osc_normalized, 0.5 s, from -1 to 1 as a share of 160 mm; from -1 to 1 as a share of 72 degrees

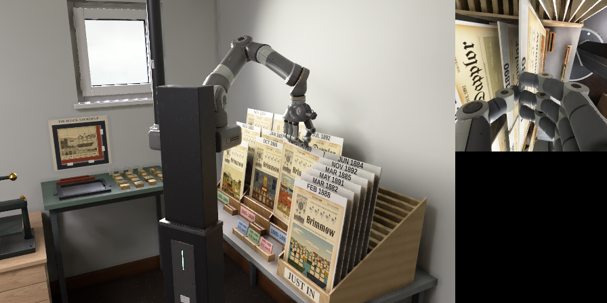R 256 -304 468, 14 1 -99, -84 53 -12, 0, tips 0 -28 176, 30 -8 166, 0 -8 166, -30 -8 166. Base. Camera -1248 -909 820, 82 52 -23, 53 -85 -3

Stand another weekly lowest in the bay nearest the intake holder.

[0.049, -0.026, -0.128, -0.021, -0.004, 0.001, 1.00, 0.000, 0.000, 0.000, 0.000, 0.000, 0.000, 0.000, 0.000, 0.000, 0.000, 0.000, 0.000, 0.000, 0.000, 0.000]
